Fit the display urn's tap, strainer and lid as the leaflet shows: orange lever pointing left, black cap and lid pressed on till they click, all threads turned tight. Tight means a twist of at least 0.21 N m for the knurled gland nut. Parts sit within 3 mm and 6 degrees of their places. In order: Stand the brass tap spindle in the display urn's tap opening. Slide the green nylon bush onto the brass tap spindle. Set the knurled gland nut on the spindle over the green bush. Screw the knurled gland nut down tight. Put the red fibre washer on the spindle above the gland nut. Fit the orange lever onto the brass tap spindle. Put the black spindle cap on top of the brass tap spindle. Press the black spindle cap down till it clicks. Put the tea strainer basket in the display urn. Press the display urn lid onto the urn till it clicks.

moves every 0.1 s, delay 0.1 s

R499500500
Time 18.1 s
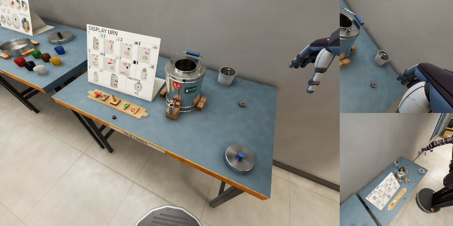C551 R582556325500600500515500599081t513490603i518589604m503590605r489590602l476588586e600503238

Rm500499500
Ri498500500m500484499r500491501l500498501
Ri496500500m500463488r500464495l502480506
Ri496500500m501454468r502447472l505455497
Rm502466464r502458456l506449473
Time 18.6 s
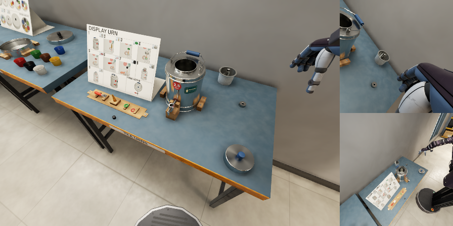C551 R582556325500600500515500599072t513490603i515589604m503560598r489563601l478574591e600503238

Rm501486474r502482464l503470461
Rl501491470
Rm500499495l500500489
Rm500500496r500501496l501500496
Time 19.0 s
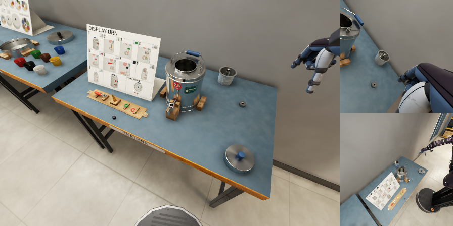C551 R582556325500600500516500599060t513489603i513588604m505537566r491533559l482532553e600503238

R499497500
R499491500r500500498e500492499
R498483500e500484499
R498476500e500479499
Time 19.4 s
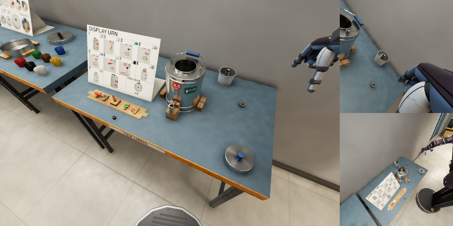C551 R582555325500600500515500599060t513489603i513588604m505537562r492534556l482532551e600504238

R498474499e501479499
R499475499e501478499
R499476500e501477499
R499477500e500478500
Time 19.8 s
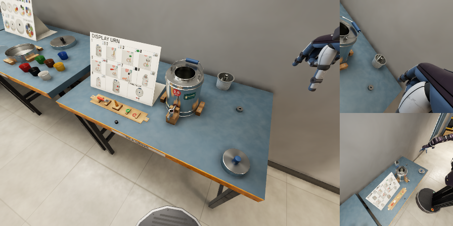C551 R582554325500600500516500599060t513489603i513588604m505537562r492533556l482532551e600504238

R499478500e501479500
R499477500e501479500
R499478500e501478500
R499481500e501479500
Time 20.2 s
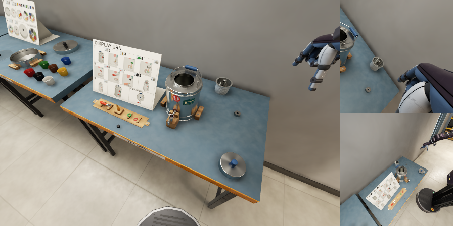C551 R582554325500600500516500599060t513489603i513588604m505537562r492533556l482532551e600504238

R498487500e501482501
hold
hold
hold
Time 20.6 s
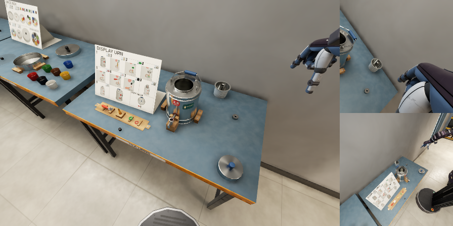C551 R582556325500600500516500599060t513489603i513588604m505537562r492533556l482532551e600503238

hold
hold
B500501500
B500505498
B501513496
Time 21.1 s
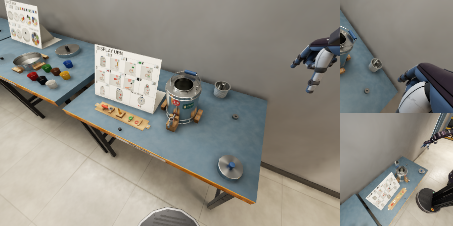C551 R582556325500600500515500599060t513489603i513588604m505537562r492533556l482532551e600503238

B501522493
B501530490
B502537487
R498499499 B502545485
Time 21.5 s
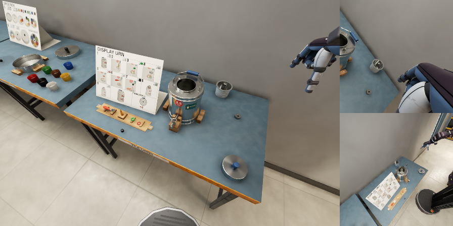C551 R581556325500600500515500599060t513489603i513588604m505537562r492533556l482532551e598502239

B503551484
B503557482
B504562480
B504566478
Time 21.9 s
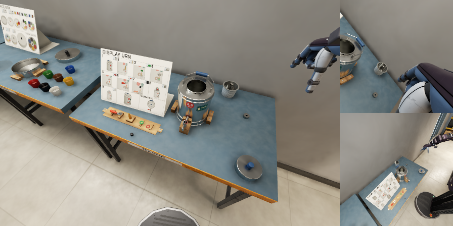C551 R581556325500600500515500599060t513489603i513588604m505537562r492533556l482532551e599503239

B504569477
B504571477
B504573476
B504573476
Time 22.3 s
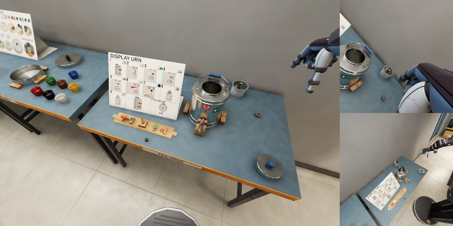C551 R582556325500600500515500599060t513489603i513588604m505537562r492533556l482532551e599503238

B504572476
B504571477
B504569477
B504564479
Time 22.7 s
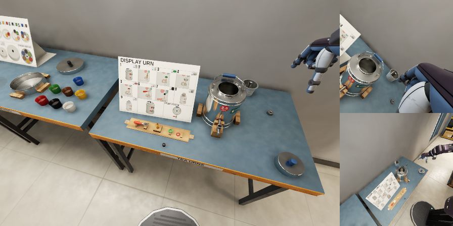C551 R582556325500600500516500599060t513489603i513588604m505537562r492533556l482532551e600503238

B504561480
B503555482
B502550483
B502544485
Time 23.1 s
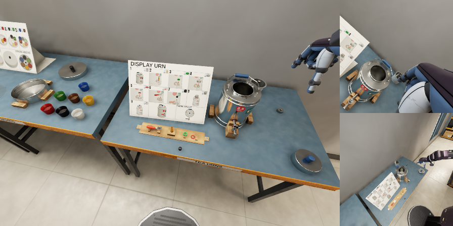C551 R582556325500600500516500599060t513489603i513588604m505537562r492533556l482532551e601503238

B502536488
B502529491
B501520494
B500512496
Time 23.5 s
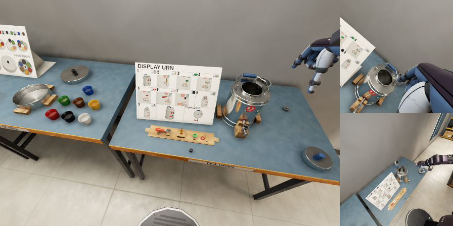C551 R582556325500600500516500599060t513489603i513588604m505537562r492533556l482532551e601503238

hold
hold
hold
hold
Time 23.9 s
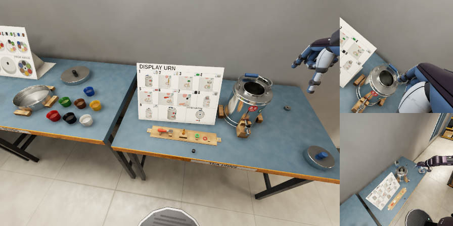C551 R582556325500600500516500599060t513489603i513588604m505537562r492533556l482532551e600503238

hold
hold
hold
hold
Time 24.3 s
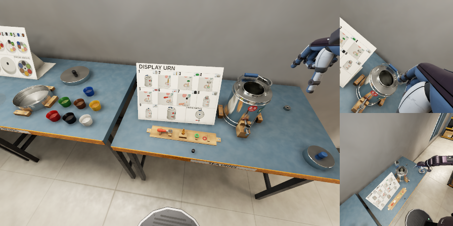C551 R582556325500600500516500599060t513489603i513588604m505537562r492533556l482532551e600503238

hold
R500500500
R506502498501502501500
R516506496501506502500
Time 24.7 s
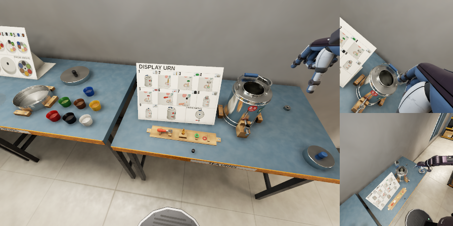C551 R582556325500600500515500599060t513489603i513588604m505537562r492533556l482532551e600503238

R527512492502509503500
R536519489502511504500e514519483
R541527486502513506500
R543536483501515507500
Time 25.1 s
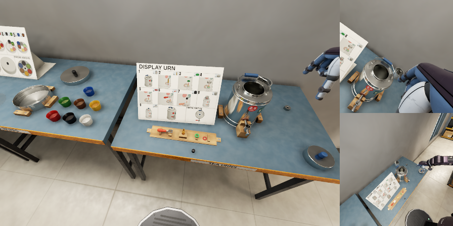C551 R592561322495600503526499596060t513489603i513588604m505537562r492533556l482532551e604508233

R540547481501516509500
R533557482502515511500
R520565489504513514500e519559484
R503568499506510515500e515566493
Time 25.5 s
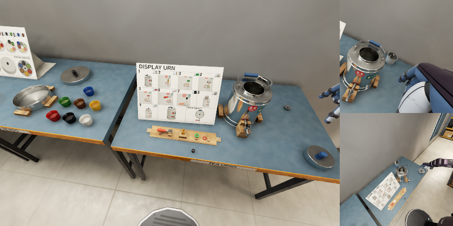C551 R608579315483598507546501589060t513489603i513588604m505537562r492533556l482532551e612524225

R484569508506506516500e511572501
R466568516506502516500e504575509
R447564523506498516500e498571518
R431558527506495515500e491567527
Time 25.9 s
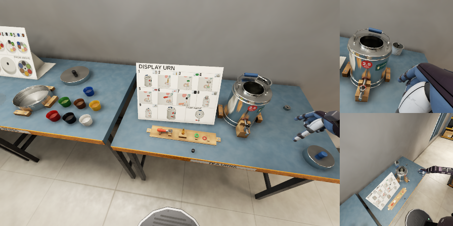C551 R603606318462591517553506585060t513489603i513588604m505537562r492533556l482532551e617553224

R419546530507491514500e485561534
R412536528507489513500e481552537
R411525525507487511500e478543538
R412515520507487510500e477535538
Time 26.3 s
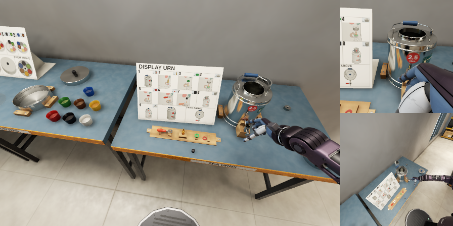C551 R572626329443580520542508590060t513489603i513588604m505537562r492533556l482532551e611578237

R417508515506487508500e477527536
R429502509506488506500e479519530
R441499505505489505500e482513525
R456498502504492504500e486509518
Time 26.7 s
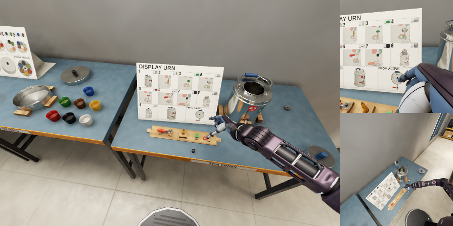C551 R539630336431571515524503597060t513489603i513588604m505537562r492533556l482532551e602590252

R473499500502495502500e492505511
R488499500
R496500499
hold
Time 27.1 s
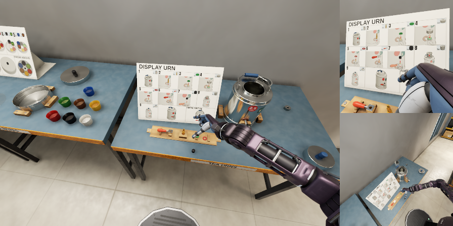C551 R526629336427568511516500599060t513489603i513588604m505537562r492533556l482532551e598593257

hold
hold
R498510505t500508501i499492501
R497522511501500500500t500512501i499488501
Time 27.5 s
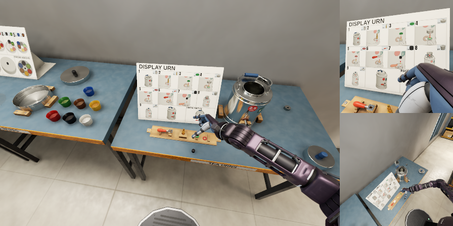C551 R526630337427568512516500599060t513490603i513587605m505537562r492533556l482532551e598593257

R495533517t500515501i500489500
R494538520t500512500i500493499
R495534518t500511500i500492499
R496524512t500506500i500495500r500500499l500500499
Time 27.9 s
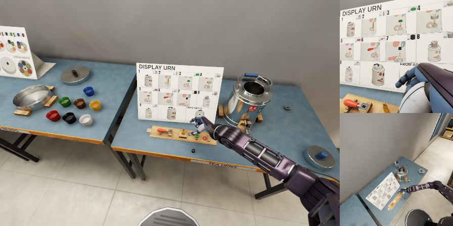C551 R524643344427567512516500599036t513507605i513573605m505537562r492533556l482532551e592598262

R498512506t501519498i501482498m500500498r500500498l500500498
Rt500505500i500494500m500499500r500501500l500500499
Rt501519496i502481496m500500499r500501499l500501499
R499500499t499492501i499507501m500500501r500500501l500500501
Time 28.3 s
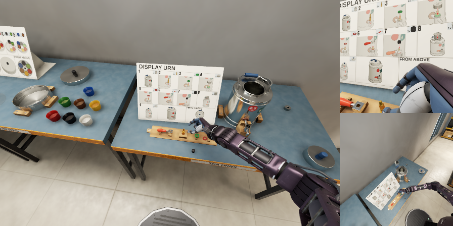C551 R524648346427567512516500599016t513520604i513560605m505536561r492534555l482532549e588599265

Ri499509501
Rt499488501
hold
R498499499
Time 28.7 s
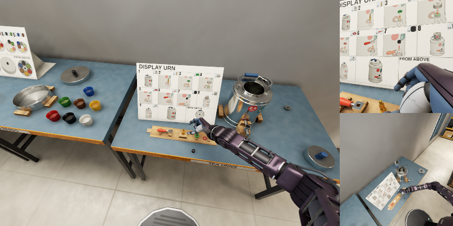C551 R524648346427567512516500599026t512513605i513566605m505537562r492534556l482532550e588599265

hold
hold
hold
R492506500500501500500t500505500i500495500
R486512501500502500500
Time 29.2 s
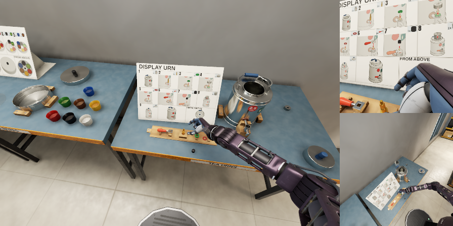C551 R523648346427568512516500599026t512512604i513566605m505537562r492534556l482532550e588600265

R484515502t500505500i500495500
R486512502t500504500i500494500
R491507501t500504500i500494500
Rt500504500i500494500
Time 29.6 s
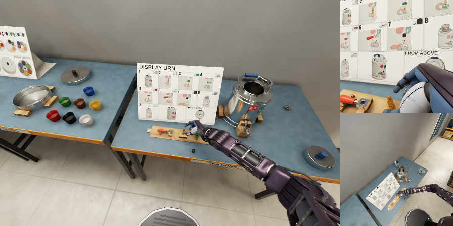C551 R518653347427567513518500598018t512518604i513560606m505537562r492534556l482532550e582605265

R499500499t500504500i500494500
Rt500504500i500494500
Rt500504500i500494500
Rt500504500i501494500
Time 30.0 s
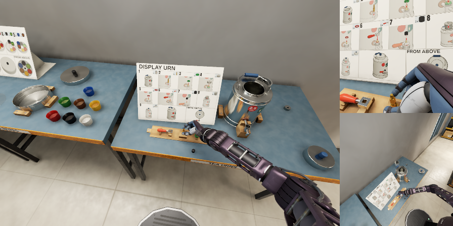C551 R517654347427567513518500598010t512523604i513553606m505537562r492534556l482532550e581605265

Rt500504500i501494500
Rt500505500i501494500
Rt500505500i500494499
Rt500505500i500496499
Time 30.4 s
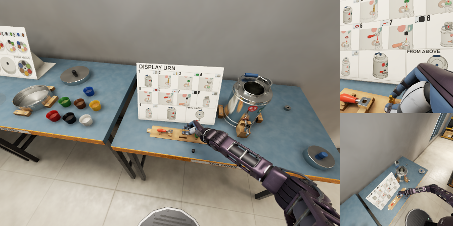C551 R517654347427567513518500598001t513527605i514546606m505537562r492534556l482532550e581605265

Rt501503499i501495498
Rt501509497i502489496m500500499r500500498l500501499
Rt501516494i503483493m500500497l501500498
Rt502518493i503482492r500500497l501500498
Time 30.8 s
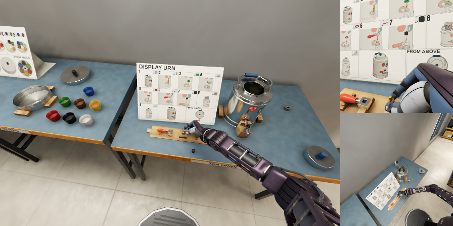C551 R517654347427567513518500598000t513529605i514544605m505537562r492534555l482533550e581605265

Rt502518493i503482492m500500497l501500498
Rt503518493m501500497r500500498l501500498
Ri503481491r500500498l500500498
Rm500500497r500500498l500500498
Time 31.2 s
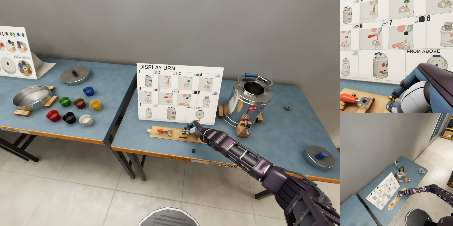C551 R517654347427567513518500598000t512530604i514543606m505537557r492533552l483533547e581605265

hold
Rm500500498r500500498l500500498
hold
R499496500t504518493i503482492m500501498r500501498l500501499
R499490500
R501484500
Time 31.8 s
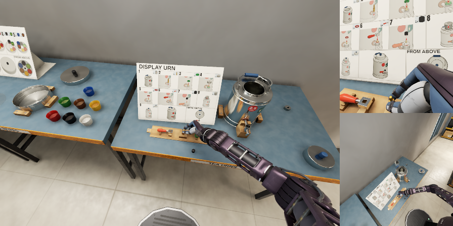C551 R517653347427567513518500598000t512530604i514543605m505537554r492534549l482533544e581605265

R504483500
R514482500r500501499l500501499
R528481501e526475501
R540479501
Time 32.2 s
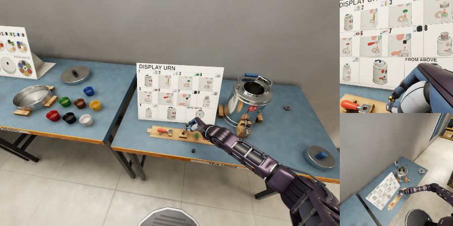C551 R520647347427568513518500598000t512530604i514543605m505538553r492534548l482534544e585602264

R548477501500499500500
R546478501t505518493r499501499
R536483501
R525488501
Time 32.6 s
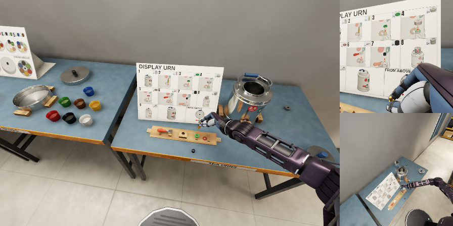C551 R538638347427567513517500599000t512530604i514543605m505538553r492535547l482535543e598587265

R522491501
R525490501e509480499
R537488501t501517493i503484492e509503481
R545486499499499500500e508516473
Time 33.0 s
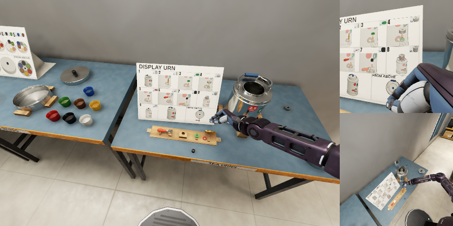C551 R549634348428568513517499598000t513533604i515540604m505538553r491536547l482535543e603575266

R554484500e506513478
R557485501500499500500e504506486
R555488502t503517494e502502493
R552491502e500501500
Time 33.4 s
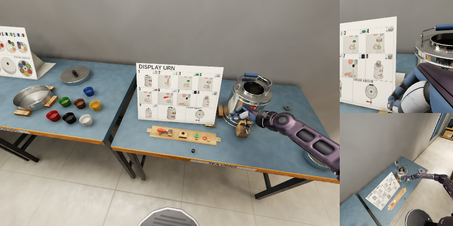C551 R570628349427568512516500599000t511533603i515539604m505538553r491536547l482535543e605580257

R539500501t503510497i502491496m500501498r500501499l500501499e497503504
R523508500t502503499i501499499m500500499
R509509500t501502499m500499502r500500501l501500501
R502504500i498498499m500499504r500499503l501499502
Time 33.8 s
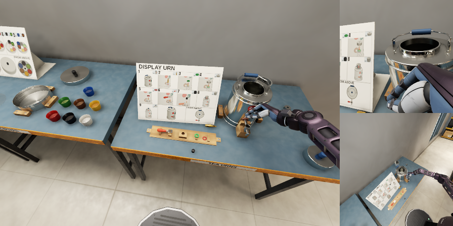C551 R587628349427567512516500599000t512533604i517540605m505538552r491536546l481536542e604581258

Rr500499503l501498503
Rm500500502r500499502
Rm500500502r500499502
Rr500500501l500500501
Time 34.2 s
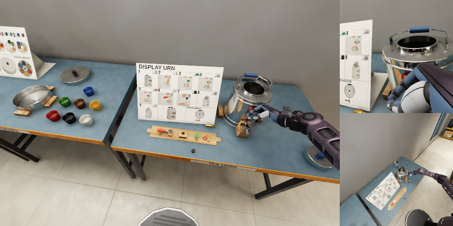C551 R588629349427568512516500599000t512533604i515542605m505537556r492535550l482534545e604582259

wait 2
R488500498500500498500t501502499i501498499r500500501
R475502496500500496500t501498500i500503501m500499502r500500502l500500501
R461510497499501494500t500494501i498510501m500499504r500499504l500500502
R455519500499501493500t500492501i498512501m500500505r500499504l500500502
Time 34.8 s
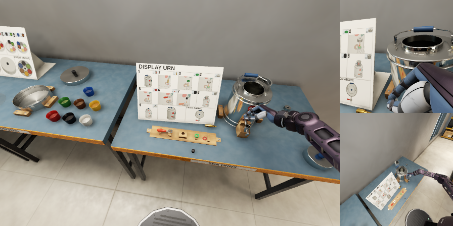C551 R583630349429570512516500599000t512532604i516543605m505537558r492535551l482534546e605581257

R458530507499501491500i498509500
R467539513498501490500t500497500l500500501
R477544518498501490500l500500501e476513530
R485543518499501491500e473516528
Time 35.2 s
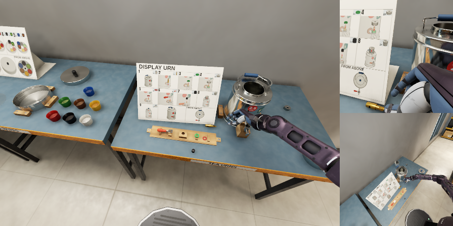C551 R568641351438578511518500598008t512525604i513554606m505537562r492534555l482534548e602583263

R491535515499501493500
R494525510499501495500
R497513505
R499504501
